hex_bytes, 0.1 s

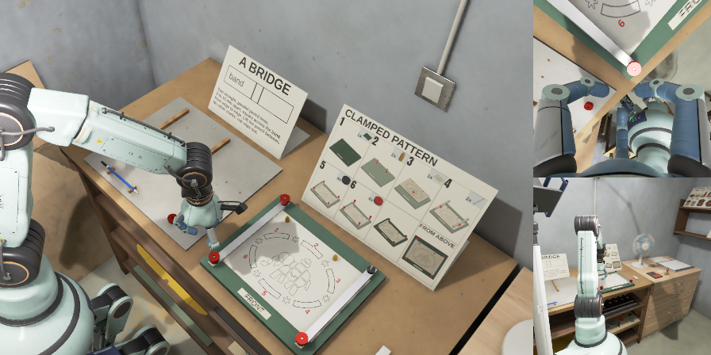R -136 1026 658, 1 100 0, -57 1 -82, 39, tips 0 -28 132, 24 14 133, -24 14 133. Base. Camera 1147, 1 78 63, 100 -1 0

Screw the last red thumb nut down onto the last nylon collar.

70779380180480A5FEB95800800800800800800800800800800800800
